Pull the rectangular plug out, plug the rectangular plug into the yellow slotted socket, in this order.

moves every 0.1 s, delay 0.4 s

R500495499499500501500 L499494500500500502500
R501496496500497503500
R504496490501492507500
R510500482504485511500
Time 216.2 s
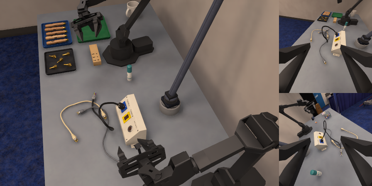C547 R448687505520533408409541495066 L496698376459542581590506543066

R517504475506477516500
R520509470508472518500
R520512467508469519500
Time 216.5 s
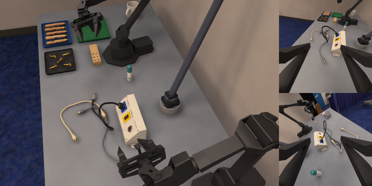C547 R448687505520534408409541495066 L496698376459542581590506543066

R518513467508468520500
R518513467507468520500
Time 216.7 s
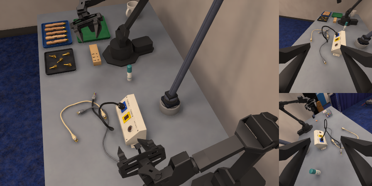C547 R448687504523535409408539492066 L496698376459542581590506543066

R519512467506468520500
R521512466505467520500
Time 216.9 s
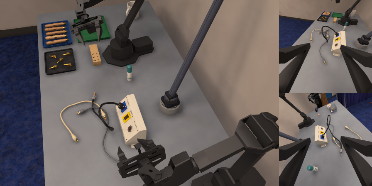C547 R451689500531541414407533482066 L496698376459542581590506543066

R521513466504467520500
R520514466504466519500
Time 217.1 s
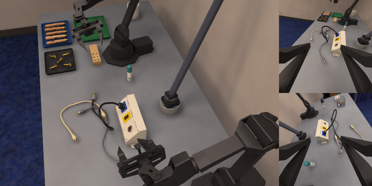C547 R454692495541549423409525468066 L496698376459542581590506543066

R519515466503466519500
R519516465502466519500
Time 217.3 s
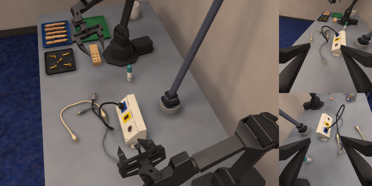C547 R457695491548556433413518454066 L496698376459542581590506543066

R519517465501466519500
R520517465501466519500
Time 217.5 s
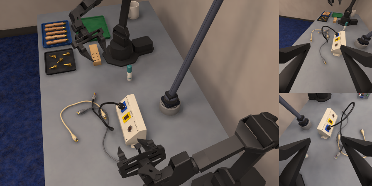C547 R461699484554566447424511436066 L496698376459542581590506543066

R521518464500466518500
R522519464500466518500
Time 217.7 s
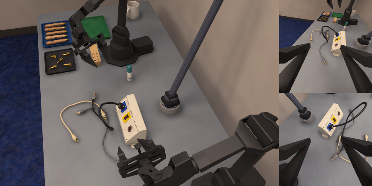C547 R464702480556572459436506423066 L496698376459542581590506543066

R522521463499466518500
R523523463499466518500
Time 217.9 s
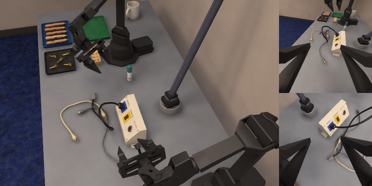C547 R467706475555578471451502413066 L496698376459542581590506543066

R522526463498467517500
R521529465498469515500
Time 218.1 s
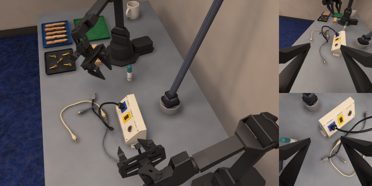C547 R470709469552584482467500405066 L496698376459542581590506543066

R517528472498475512500
R512526483499483508500
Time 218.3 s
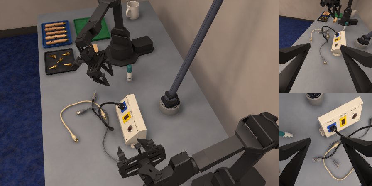C547 R473713466548587489481498402066 L496698376459542581590506543066

R507517491
R503507495
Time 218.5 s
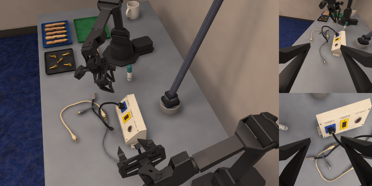C547 R477719459539592500504498400066 L496698376459542581590506543066

hold
hold
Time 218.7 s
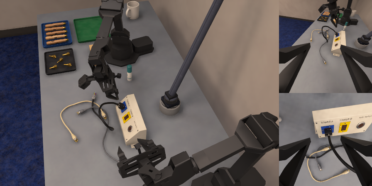C547 R479723455533594504516499401066 L496698376459542581590506543066

hold
hold
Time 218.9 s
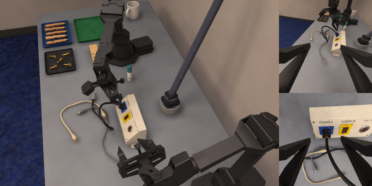C547 R481729453529595509526501403066 L496698376459542581590506543066

R502496499
hold
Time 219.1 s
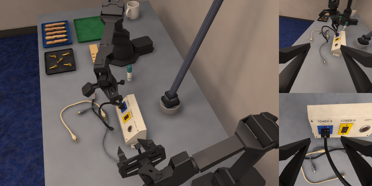C547 R481730452528596508526500403066 L496698376459542581590506543066

hold
R501502499499501499483
R501508499499502497500
R503514500500503496500
R504517500
R505518500
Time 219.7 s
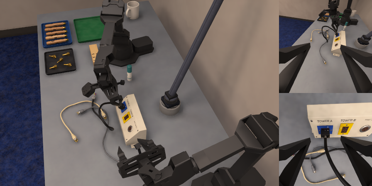C547 R481730452528596508526500403066 L496698376459542581590506543066

R506518500
R507515500499500499500
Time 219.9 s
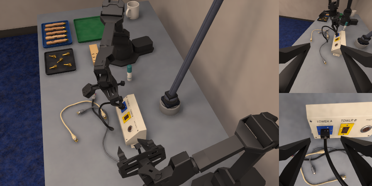C547 R482732452529595508525500403066 L496698376459542581590506543066

R508511500
R507506499
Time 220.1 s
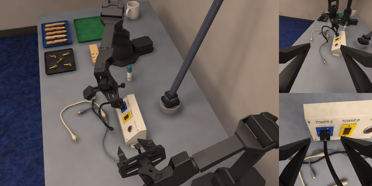C547 R483736453531595508524501403065 L496698376459542581590506543066

R506501499
hold
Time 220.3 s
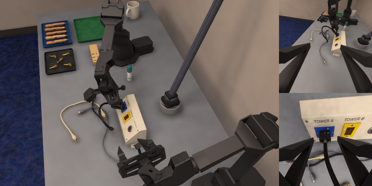C547 R483738453531595508523501403052 L496698376459542581590506543066

hold
hold
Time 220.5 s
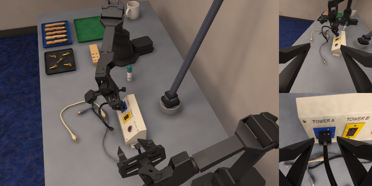C547 R483741453531595508523501403049 L496698376459542581590506543066

hold
hold
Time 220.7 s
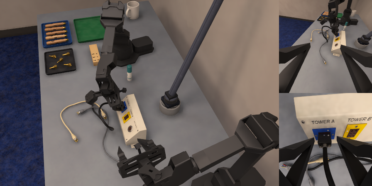C547 R484742453531595508523501403049 L496698376459542581590506543066

R503496499498499499460
R503496499498499499460
R503496499499499500460
R502495499499500500466
R503495497498500500500
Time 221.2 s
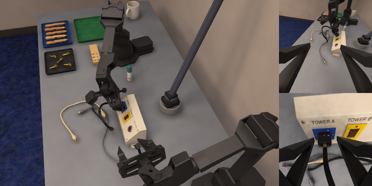C547 R484742453531595508523501403049 L496698376459542581590506543066

hold
hold
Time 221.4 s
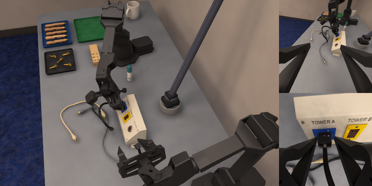C547 R484743453532594508523501403034 L496698376459542581590506543066

hold
R484483491495503501500
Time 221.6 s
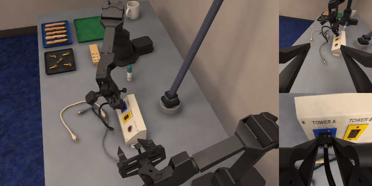C547 R484743453532594509524501403026 L496698376459542581590506543066

R467473485492506502500
R457467483490508503500
R449463482489510503500
R445461482487511504500
R443460482487512504500
hold
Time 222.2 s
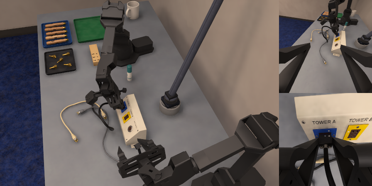C547 R484743453532594509524501403025 L496698376459542581590506543066

R468474490
hold
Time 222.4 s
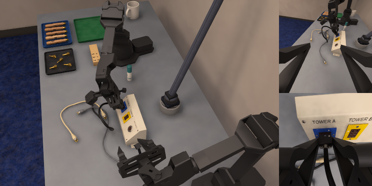C547 R484742453532594509524502403025 L496698376459542581590506543066

R502480493494500501500
hold
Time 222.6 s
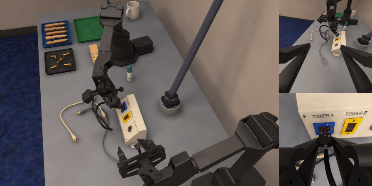C547 R481740452532595507522500403025 L496698376459542581590506543066

hold
R502481495490495500500
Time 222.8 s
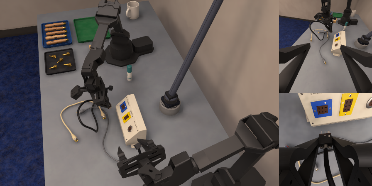C547 R469737450530596500514496401025 L496698376459542581590506543066

R503482497486489499500
R505483498480482498500
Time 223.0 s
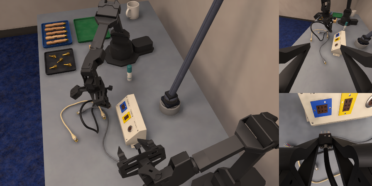C547 R469737450529596500513496401025 L496698376459542581590506543066

R506484498476478497500
R506484497473476496500
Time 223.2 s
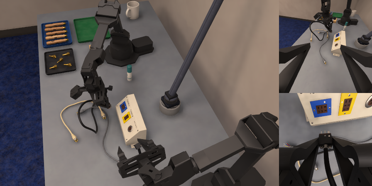C547 R469737450529596499513495401025 L496698376459542581590506543066

R506484496471475496500
R507484496471475496500
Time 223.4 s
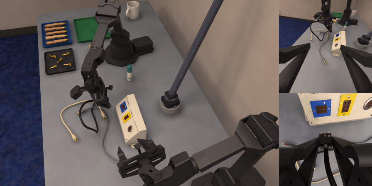C547 R469737449530595497518491402025 L496698376459542581590506543066

R508486495471475496500
R509491494473475495500
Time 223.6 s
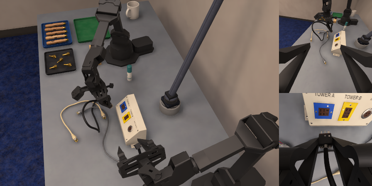C547 R471737450532594491530481407025 L496698376459542581590506543066

R509496493474475495500
R510496492474475494500
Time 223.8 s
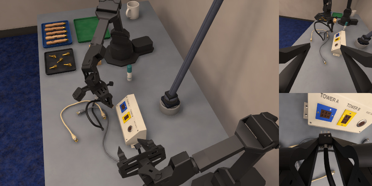C547 R472737450537592484543468416025 L496698376459542581590506543066

R511495490474475494500
R512494485474475494500
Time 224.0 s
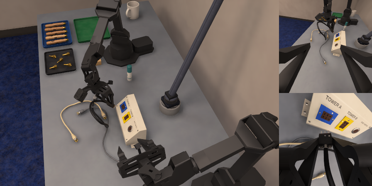C547 R473737449542588478554456429025 L496698376459542581590506543066

R513491479473475495500
R518490471474475495500
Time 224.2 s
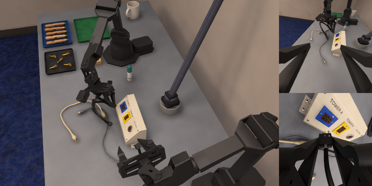C547 R475737449548583473563446444025 L496698376459542581590506543066

R521487462475476495500
R521488456480482496500
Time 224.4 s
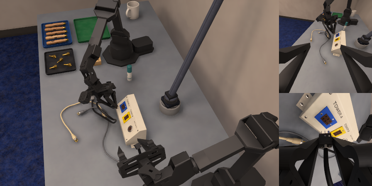C547 R477737448553579470568439458025 L496698376459542581590506543066

R521488454486487497500
R518488457491492498500
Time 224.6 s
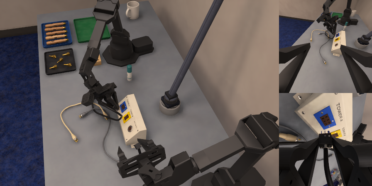C547 R479738447560574469571433477025 L496698376459542581590506543066

R513487465
R505483480495498500500
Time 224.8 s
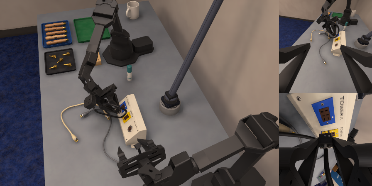C547 R481738442567567468571429500025 L496698376459542581590506543066

R499479494494500500500
R496479507
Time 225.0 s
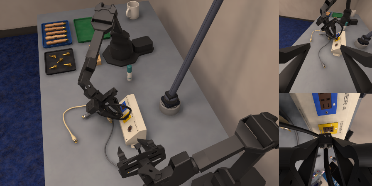C547 R484738435571563469569428510025 L496698376459542581590506543066

R495481515
R493479517
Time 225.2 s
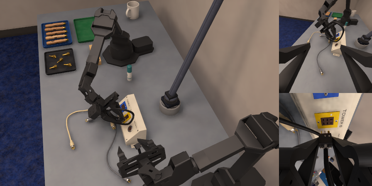C547 R486738430572562470568428514025 L496698376459542581590506543066

R493479515
R495480509
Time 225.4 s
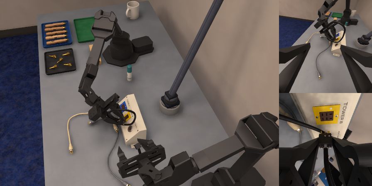C547 R486738428573562470568428515025 L496698376459542581590506543066

hold
hold
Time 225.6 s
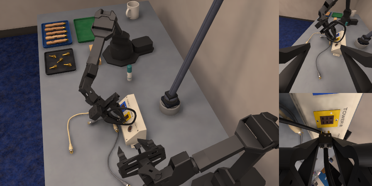C547 R487739431573562470568428515025 L496698376459542581590506543066

R498480498
R498480498495501501500
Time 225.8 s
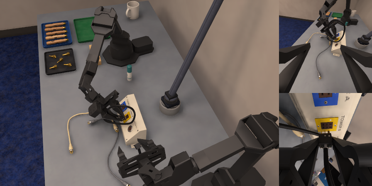C547 R486738434573562470568428515025 L496698376459542581590506543066

hold
R498480497
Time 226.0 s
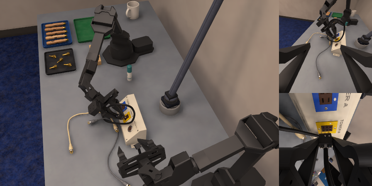C547 R485738435573562470568428515025 L496698376459542581590506543066

hold
hold
R500485496498499500500
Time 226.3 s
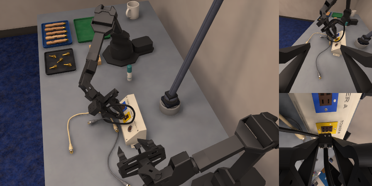C547 R485739435573562470568428515025 L496698376459542581590506543066

R502488495499497499500
R504489495500496498500
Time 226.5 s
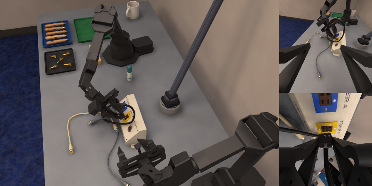C547 R485738435572562469568428515025 L496698376459542581590506543066

R505490495500496498500
hold
R504488496
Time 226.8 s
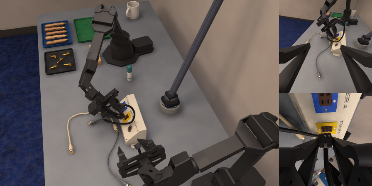C547 R485738436572562470568428515025 L496698376459542581590506543066

hold
hold
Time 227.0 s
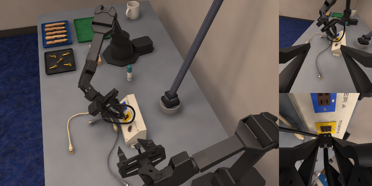C547 R486738435573562472567427515025 L496698376459542581590506543066

hold
hold
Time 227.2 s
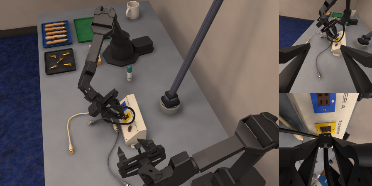C547 R486738436575561474566426515025 L496698376459542581590506543066

hold
R505486498496500500500
R507483500495500500500
hold
R508481500
R508480499
R508481499
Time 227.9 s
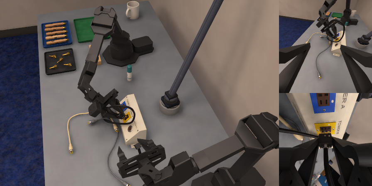C547 R486738436575561474566426515025 L496698376459542581590506543066

R509483499495498500500
R511484499496498500500
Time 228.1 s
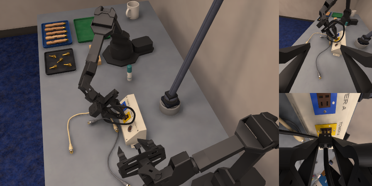C547 R486739436575561474566426515025 L496698376459542581590506543066

R520490503498496500500
R528494507499494500500
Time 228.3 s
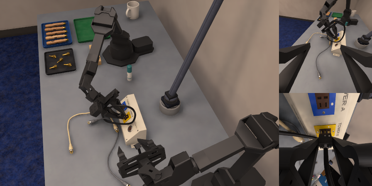C547 R487739436575561474566426515025 L496698376459542581590506543066

R530495508500493499500
hold
